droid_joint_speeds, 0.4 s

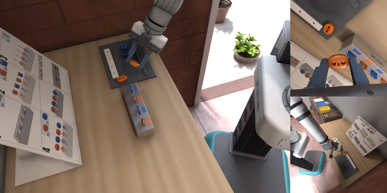R joints 109 32 118 69 30 19, -12 -528 122, 36 -41 -84, 23 91 -35, 37. Torso joints 501. Base. Camera 542 -318 664, -60 -20 -78, -26 97 -5

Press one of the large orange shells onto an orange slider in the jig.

[0.03, 0.05, 0.34, 1.24, 0.51, -0.41, 0.74, 0.000, 0.000, 0.000, 0.000]
